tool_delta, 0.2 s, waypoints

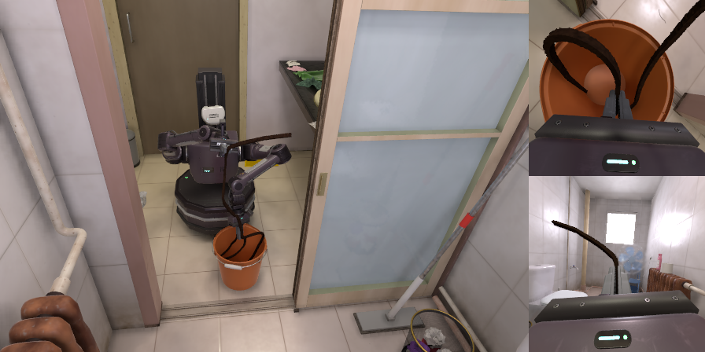R -113 643 1107, 23 -32 -92, -97 -16 -18, 4. L -73 1265 1284, 10 92 -38, -73 -19 -66, 4. Camera 1556, 2 56 83, 100 -4 0

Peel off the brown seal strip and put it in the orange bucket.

R500500500500500500497 L495484501500495516496
